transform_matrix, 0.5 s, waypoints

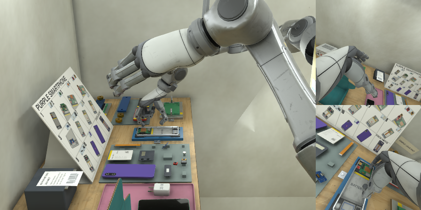R 613 -376 44, -7 6 -100, 99 -10 -8, 36, tips 13 15 126, 16 87 128, 7 47 80, -11 43 71. L 612 263 442, 33 -71 -62, -89 -45 5, 104, tips 9 10 133, 25 -112 135, 7 -113 135, -11 -113 131. Base. Camera 580 985 653, 1 -93 -36, -100 1 -4
right matrix: 0.100 0.992 -0.071 0.613 0.994 -0.096 0.060 -0.376 0.053 -0.077 -0.996 0.044; gripper: 0.036; thumb: 0.013 0.015 0.126; index: 0.016 0.087 0.128; middle: 0.007 0.047 0.080; ring: -0.011 0.043 0.071
left matrix: 0.317 -0.891 0.326 0.612 -0.539 -0.452 -0.711 0.263 0.780 0.050 -0.623 0.442; gripper: 0.104; thumb: 0.009 0.010 0.133; index: 0.025 -0.112 0.135; middle: 0.007 -0.113 0.135; ring: -0.011 -0.113 0.131
base: 0.000 0.000 0.000

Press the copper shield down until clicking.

right matrix: 0.100 0.992 -0.072 0.613 0.994 -0.096 0.061 -0.376 0.053 -0.077 -0.996 0.029; gripper: 0.037; thumb: 0.014 0.014 0.127; middle: 0.007 0.047 0.079; ring: -0.011 0.043 0.070
left matrix: 0.318 -0.891 0.325 0.612 -0.540 -0.452 -0.711 0.264 0.780 0.050 -0.624 0.442
